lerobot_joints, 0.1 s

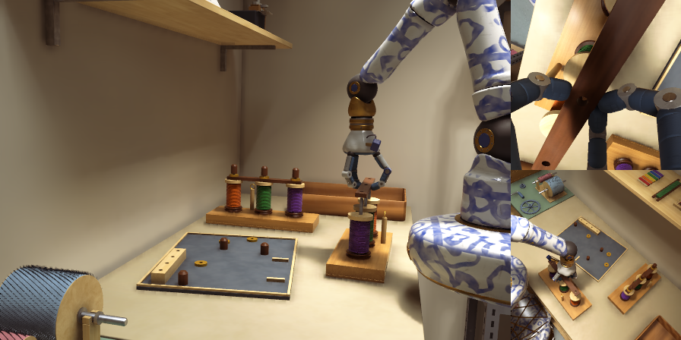R joints 52 15 21 125 -6 45 -24, 348 -185 960, -4 5 -100, 100 -6 -4, 17, tips 0 -33 134, 9 6 130, -5 5 131. Torso joints 552. Base. Camera 258 1121 1189, 27 -95 -14, -96 -27 2
{"j1.pos": 52.3, "j2.pos": 14.8, "j3.pos": 21.0, "j4.pos": 124.9, "j5.pos": -6.0, "j6.pos": 44.7, "j7.pos": -23.8, "grip.pos": 12, "thumb_x.pos": 0.0, "thumb_y.pos": -32.5, "thumb_z.pos": 133.7, "index_x.pos": 9.0, "index_y.pos": 5.9, "index_z.pos": 130.4, "middle_x.pos": -4.8, "middle_y.pos": 4.9, "middle_z.pos": 131.2, "t1.pos": 552.2, "forward.pos": 0.0, "left.pos": 0.0, "turn_left.pos": 0.0}

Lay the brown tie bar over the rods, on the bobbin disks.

{"j1.pos": 52.0, "j2.pos": 15.5, "j3.pos": 20.8, "j4.pos": 125.2, "j5.pos": -6.4, "j6.pos": 43.8, "j7.pos": -23.4, "grip.pos": 2, "thumb_x.pos": 0.0, "thumb_y.pos": -27.2, "thumb_z.pos": 131.5, "index_x.pos": 6.0, "index_y.pos": 0.9, "index_z.pos": 127.4, "middle_x.pos": -1.8, "middle_y.pos": -1.1, "middle_z.pos": 128.2, "t1.pos": 552.3, "forward.pos": 0.1, "left.pos": 0.0, "turn_left.pos": 0.0}
